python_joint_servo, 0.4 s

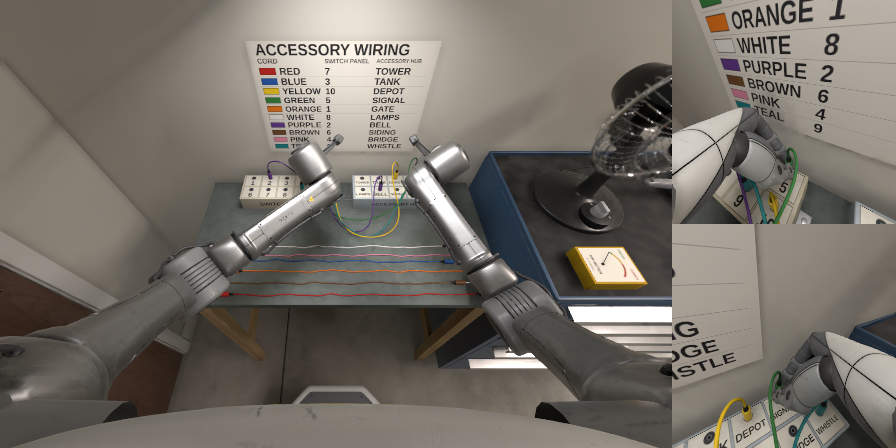R joints 28 18 -22 84 -3 -66 87, 768 -243 94, 36 35 -87, 70 -72 0, 0, tips 17 38 134, 17 61 136, 7 48 68, -11 47 60. L joints 39 11 -44 76 -7 -73 110, 767 54 95, 36 -35 -86, -70 -72 0, 0, tips 16 -38 135, 17 -61 136, 7 -48 68, -11 -46 60. Torso joints 854. Base. Head 0 54. Camera 130 -1 703, 58 0 -82, 0 -100 0
right.servo_j([0.488, 0.320, -0.385, 1.459, -0.047, -1.150, 1.518])
right.gripper.move(0.000)
right.move_thumb(0.017, 0.038, 0.134)
right.move_index(0.017, 0.061, 0.136)
right.move_middle(0.007, 0.048, 0.068)
right.move_ring(-0.011, 0.047, 0.060)
left.servo_j([0.675, 0.196, -0.762, 1.328, -0.115, -1.275, 1.912])
left.gripper.move(0.000)
left.move_thumb(0.016, -0.038, 0.135)
left.move_index(0.017, -0.061, 0.136)
left.move_middle(0.007, -0.048, 0.068)
left.move_ring(-0.011, -0.046, 0.060)
torso.move(0.854)
base.move(0.000, 0.000, 0.000)
head.move(0.002, 0.949)

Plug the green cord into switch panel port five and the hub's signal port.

right.servo_j([0.483, 0.319, -0.385, 1.460, -0.053, -1.143, 1.522])
right.move_thumb(0.019, 0.046, 0.132)
right.move_index(0.019, 0.052, 0.133)
right.move_ring(-0.011, 0.046, 0.061)
left.servo_j([0.672, 0.196, -0.763, 1.328, -0.117, -1.273, 1.913])
left.move_thumb(0.017, -0.048, 0.132)
left.move_index(0.019, -0.051, 0.133)
head.move(0.004, 0.948)
